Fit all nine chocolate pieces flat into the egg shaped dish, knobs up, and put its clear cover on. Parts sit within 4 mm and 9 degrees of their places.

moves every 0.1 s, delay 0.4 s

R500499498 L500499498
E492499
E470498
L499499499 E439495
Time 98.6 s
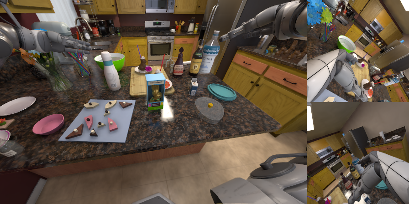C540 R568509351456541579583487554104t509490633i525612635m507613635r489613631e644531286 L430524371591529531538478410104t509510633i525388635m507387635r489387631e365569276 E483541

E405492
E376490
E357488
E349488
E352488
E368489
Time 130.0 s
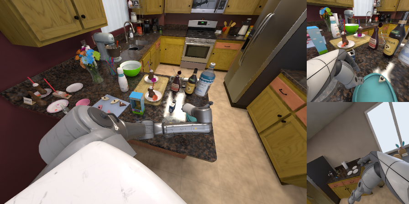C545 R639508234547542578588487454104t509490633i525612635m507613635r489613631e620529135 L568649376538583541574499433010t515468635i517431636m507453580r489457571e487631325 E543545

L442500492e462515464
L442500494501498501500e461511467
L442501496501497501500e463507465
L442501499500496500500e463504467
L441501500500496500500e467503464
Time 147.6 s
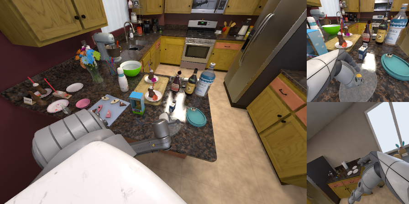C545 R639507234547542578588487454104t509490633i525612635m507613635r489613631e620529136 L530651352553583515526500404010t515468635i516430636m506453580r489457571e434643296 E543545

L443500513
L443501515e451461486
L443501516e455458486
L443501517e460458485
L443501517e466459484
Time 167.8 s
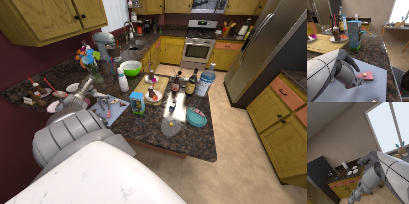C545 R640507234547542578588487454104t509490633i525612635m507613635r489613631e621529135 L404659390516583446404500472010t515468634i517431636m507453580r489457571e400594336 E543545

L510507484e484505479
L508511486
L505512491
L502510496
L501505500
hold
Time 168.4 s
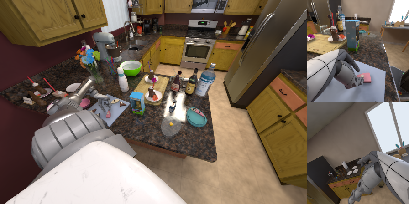C545 R640507234547542578588487454104t509490633i525612635m507613635r489613631e621529135 L406661386515583446404499472010t515468634i517431636m507453580r489457571e395595330 E543545

hold
Lt500498500i500503500
Lt501495500i501506500
hold
Lt501495500i501506500
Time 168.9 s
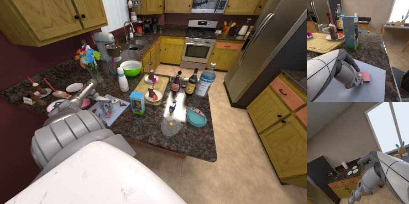C545 R640507234547542578588487454104t509490633i525612635m507613635r489613631e621529135 L408665385516583446404500472010t515468634i517431636m507453580r489457571e395597329 E543545

Lt501496500i500506500
Lt500500499i500503500
Lt500496499i500505498m500500499r500500499
Lm500500497r500500497
Lt501493498i501505498m500500496
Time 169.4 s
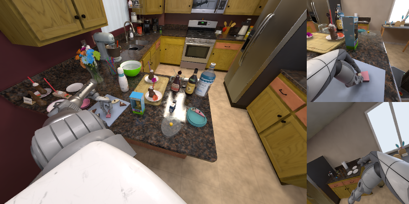C545 R640507234547542578588487454104t509490633i525612635m507613635r489613631e621529135 L408665385516583446404500472002t516463634i518437636m507453580r489457571e395597329 E543545

Lr500500497
Lt500495499m500500497r500499497
Lt500495499
L500499498
hold
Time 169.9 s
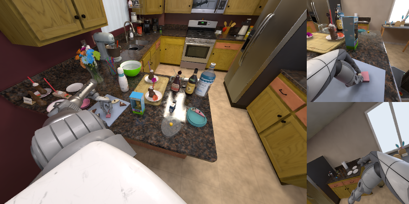C545 R640507234547542578588487454104t509490633i525612635m507613635r489613631e621529135 L408665385516583446404500472001t516463634i517439636m507453577r489457569e395597329 E543545

L500495499
L500491499
L501484499
L503477498
L507466498
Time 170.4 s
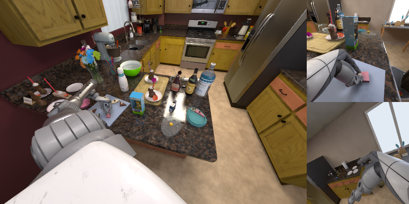C545 R640507234547542578588487454104t509490633i525612635m507613635r489613631e621529135 L408665385516583446404500472001t516463634i517439636m507453575r489456566e395597329 E543545

L512457497
L518451497
L523448497500499499500
L526448497500496499500
L528450496500492499500e484483486
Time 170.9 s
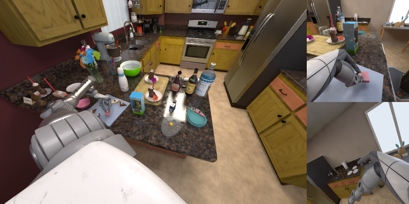C545 R640507234547542578588487454104t509490633i525612635m507613635r489613631e621529135 L409655384515583446404499472001t516463634i517439636m507453574r489456566e390594325 E543545

L529450496500487499500
L529451496499482499500
L530451495499480499500
L531452495500480498500
L533454496500480498500
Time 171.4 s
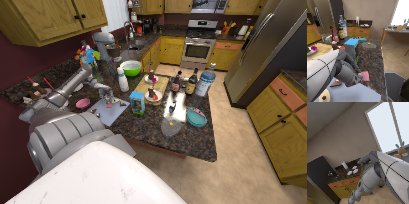C545 R640507234547542578588487454104t509490633i525612635m507613635r489613631e621528135 L421630384518583448406499467001t516463634i517439636m507453574r489456566e382585318 E543545

L536457496500479499500
L541462496500479499500
L545468496500480499500
L549476497500480499500
L553484497500480499500
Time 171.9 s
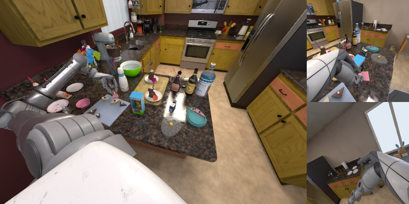C545 R640507234547542578588487454104t509490633i525612635m507613635r489613631e621528135 L438605383534583456421500438001t516463634i517439636m507453574r489456566e375579309 E543545

L555493497500480499500
L555500498501480499500
L555506498501480499500
L555511498501480499500t500495499m500500499r500500499
L554516498501480499500t500495499
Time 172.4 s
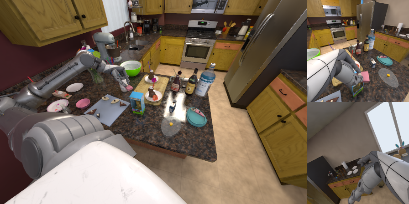C545 R640507234547542578588487454104t509490633i525612635m507613635r489613631e621528135 L463591382547583471449499414001t516463634i517439636m507453574r489456566e372572308 E543545

L553520499501479499500t500495499e534520546
L551523500501479499500t500495499e544528549
L550524500501480499500t500495499e554537548
L549526500501480499500t500494498
L548528499500480500500t500494498
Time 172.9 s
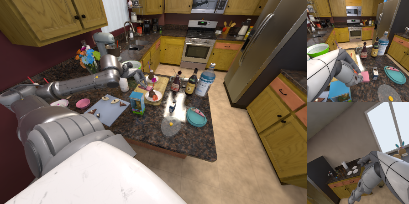C545 R640507234547542578588487454104t509490633i525612635m507613635r489613631e621528135 L492595382554583489481499402001t516463635i517439636m507453574r489456565e380570324 E543545

L548530498500480500500t500495498
L549530498500481500500t500495499
L549531498500481500500t500495499
L548531498500481500500t500495499
L548531498500480500500t500495499e576530496
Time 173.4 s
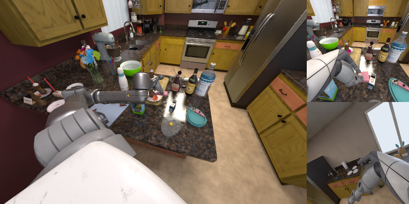C545 R640507234547542578588487454104t509490633i525612635m507613635r489613631e620528135 L518608383556583510518500402000t516462634i517439636m507453574r489456565e409591346 E543545

L547531499500480500500t500495499e574523492
L547531500500480500500t500494499e572519488
L547532499500481500500t500494498e570515484
L547532499500481500500t500494498e570514475
L545532500500481500500t500495498e571516462
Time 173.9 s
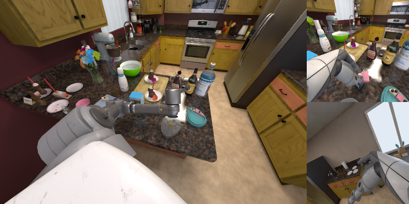C545 R639508234547542578588487454104t509490633i525612635m507613635r489613631e620529135 L543625383549582529551500414001t516463635i517439636m507453574r489456565e449614349 E543545

L541532500500480499500t499495499e570515453
L534532500500481499500t499495499e564506456
L524528500500484500500t499495499e550496470
L514523501500487500500t499494498e536491483
L505517502500492499500t499494498e520493491
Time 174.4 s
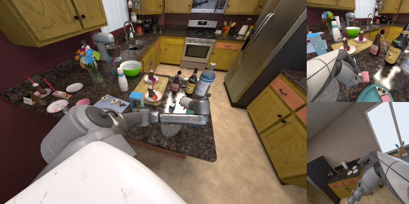C545 R639507234547542578588487454104t509490633i525612635m507613635r489613631e620529135 L567641384535583544578500437000t516463634i517439636m507453574r489456565e486622338 E543545

L501511501500496499500t499494498e510496495
L499505500t499495499
Lt499495499
Lt499495499
Lt499494498
